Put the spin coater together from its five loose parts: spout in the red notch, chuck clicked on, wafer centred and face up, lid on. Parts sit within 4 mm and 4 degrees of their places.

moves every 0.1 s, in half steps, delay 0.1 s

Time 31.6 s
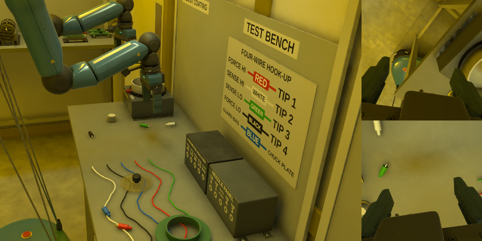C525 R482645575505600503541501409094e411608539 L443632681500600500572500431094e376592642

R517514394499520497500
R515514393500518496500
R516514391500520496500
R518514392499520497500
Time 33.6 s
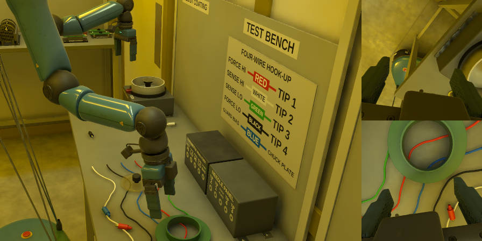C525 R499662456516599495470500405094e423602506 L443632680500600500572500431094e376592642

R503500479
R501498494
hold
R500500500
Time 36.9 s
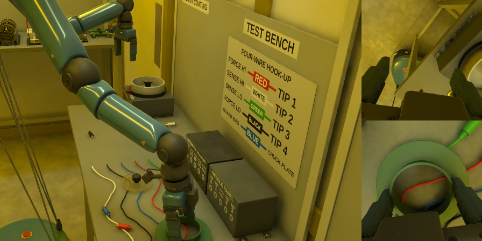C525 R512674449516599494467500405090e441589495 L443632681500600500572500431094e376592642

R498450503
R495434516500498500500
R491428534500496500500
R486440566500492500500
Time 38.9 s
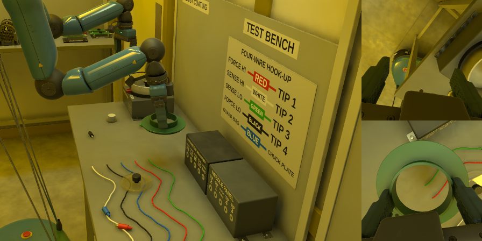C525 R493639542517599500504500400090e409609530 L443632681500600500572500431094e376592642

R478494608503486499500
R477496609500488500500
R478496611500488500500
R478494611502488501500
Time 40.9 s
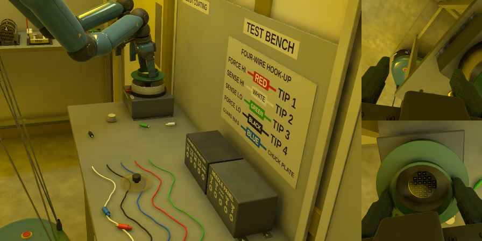C525 R472636646515598508544500410090e421592574 L443632681500600500572500431094e376592642

hold
R500500500500500500490
R498508499
R498516499
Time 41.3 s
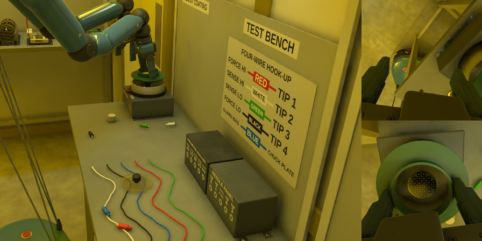C525 R472637646515598508544500410090e421592574 L443632681500600500572500431094e376592642

R499522497
R499524497
R501520498
R500516500500500500510
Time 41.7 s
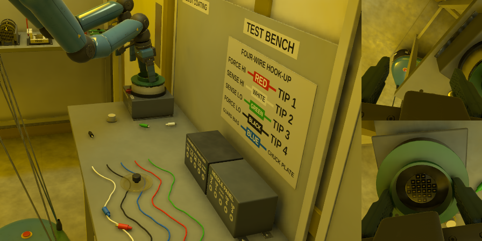C525 R472642646515598508544500410090e421593573 L443632681500600500572500431094e376592642

hold
hold
hold
R500500500
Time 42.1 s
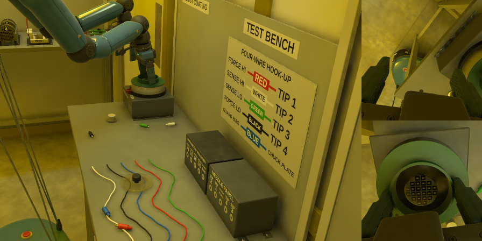C525 R472643646515599508544500410093e421593573 L443632681500600500572500431094e376592642

hold
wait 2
R498476499
R499456495
R501450479
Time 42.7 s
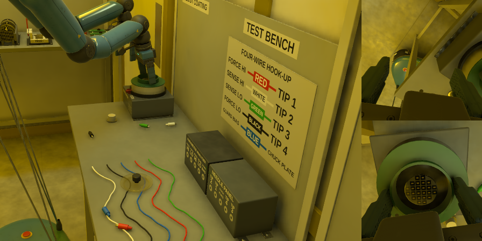C525 R472641645515599508544500410094e421593573 L443632681500600500572500431094e376592642

R500460458500502500460
R499484432500502500460
R500508409500502500460
R500520398
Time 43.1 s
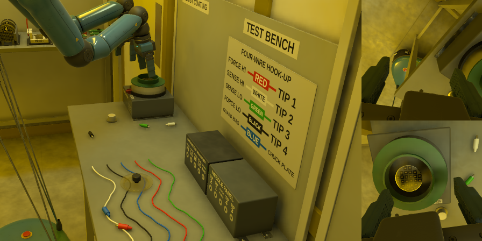C525 R472634637516598508543501410094e419597568 L443632681500600499572500431094e376592642

R500522395498502499500
R500522395498504499467
R500522398
R499522400499502502500
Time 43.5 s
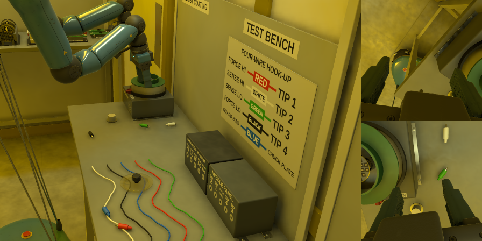C525 R472638614516598508541501409054e413605551 L443632680500600500572500431094e376592642

R499522400
R500522398498502499500
R501522396498504499500
R499522397
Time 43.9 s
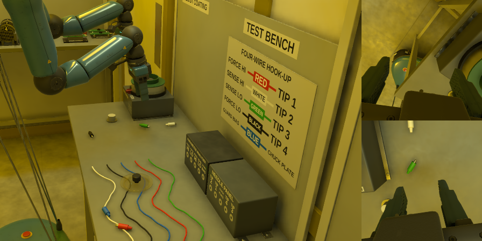C525 R471643591516598508540501409050e404609537 L443632681500600500572500431094e376592642

R499522397
R500522398498502499500
R500522398498504499500
R500522398
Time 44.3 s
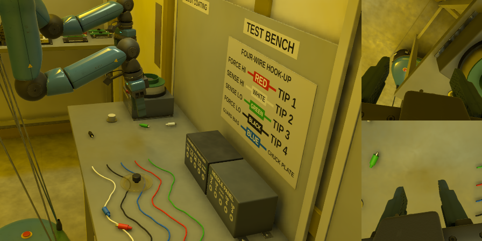C525 R471648568516598507539501408050e393610528 L443632680500600500572500431094e376592642

R500522398500502500500
R500522398498504499500
R500522398
R500522398
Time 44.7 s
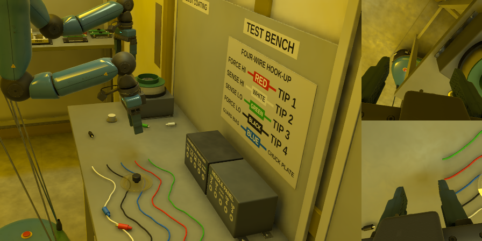C525 R471653545516598507537501407050e384610526 L443632681500600500572500431094e376592642

R500522398499502502500
R500524398499504502500
R501522396498504499500
R502520403
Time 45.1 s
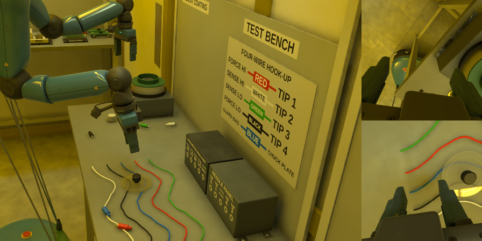C525 R470658522516598507535501406050e383610529 L443632681500600500572500431094e376592642

R503518413
R502514434497502501500
R502508457
R502504478
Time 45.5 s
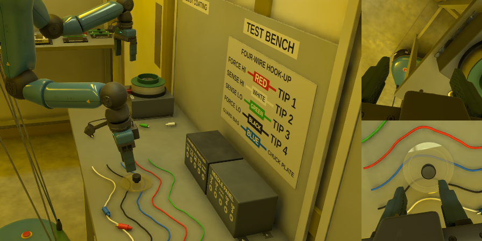C525 R470662504516598507534501406050e387610530 L443632680500600500572500431094e376592642

hold
hold
hold
hold
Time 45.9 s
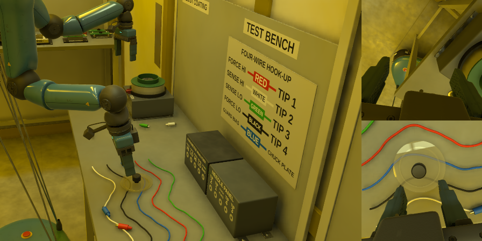C525 R470663501516598506534500406050e388610530 L443632681500600500572500431094e376592642

R518508509500500500496
R534518513
R529530510
R518538506
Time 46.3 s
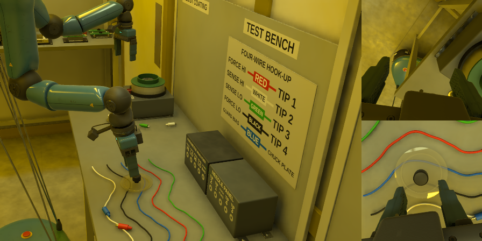C525 R474665502516599506534500406050e391610529 L443632681500600500572500431094e376592642

R507536504
R500530500501500498496
R498518499
hold
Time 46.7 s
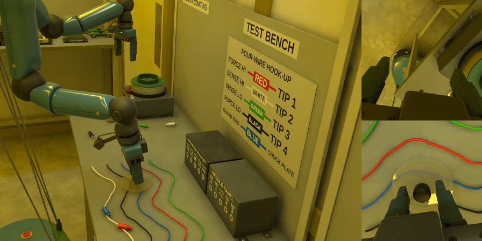C525 R476673503516598506534500406042e392610528 L443632681500600500572500431094e376592642

hold
R500498500500500500496
hold
R500500500500500500496
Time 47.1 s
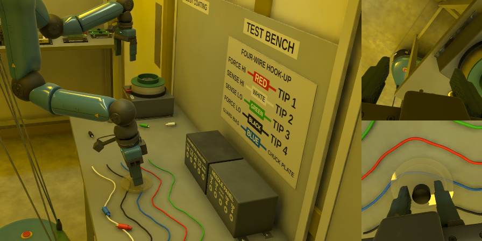C525 R476673503517598506534500406038e392610528 L443632681500600500572500431094e376592642

hold
R500498500500500500496
hold
R500500500498500499496
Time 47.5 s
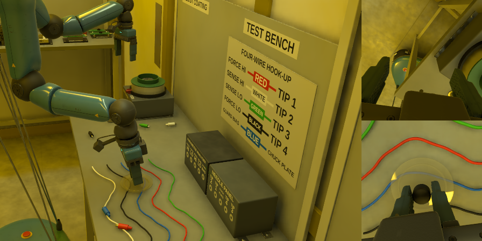C525 R476673503517598506534500406030e392610528 L443632681500600500572500431094e376592642

hold
R500500500500500500496
hold
R498498499500500500496
